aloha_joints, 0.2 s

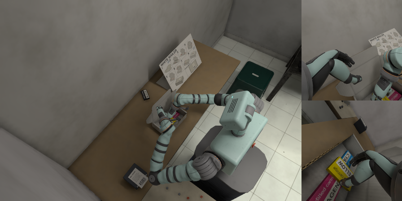R joints 41 19 -37 89 81 -84 -21, 465 4 54, 15 0 -99, 1 100 0, 52, tips 13 4 105, 18 69 106, 4 69 106. L joints 39 44 -26 133 60 -84 90, 458 78 282, 22 -53 -82, -94 11 -32, 38, tips 13 -13 105, 18 -63 105, 3 -64 105. Torso joints 286. Base. Camera 14 586 1542, 38 -35 -86, -75 -66 -6
[0.688, 0.766, -0.450, 2.329, 1.041, -1.473, 1.578, 0.47, 0.013, -0.013, 0.105, 0.018, -0.063, 0.105, 0.003, -0.064, 0.105, 0.714, 0.328, -0.646, 1.554, 1.411, -1.469, -0.369, 0.65, 0.013, 0.004, 0.105, 0.018, 0.069, 0.106, 0.004, 0.069, 0.106, 0.286, 0.000, 0.000, 0.000]

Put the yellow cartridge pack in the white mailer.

[0.796, 0.692, -0.463, 2.240, 1.037, -1.556, 1.696, 0.44, 0.013, -0.015, 0.104, 0.018, -0.059, 0.105, 0.003, -0.061, 0.105, 0.642, 0.364, -0.664, 1.724, 1.293, -1.453, -0.321, 0.91, 0.013, -0.006, 0.105, 0.018, 0.083, 0.106, 0.004, 0.082, 0.106, 0.286, 0.000, 0.000, 0.000]
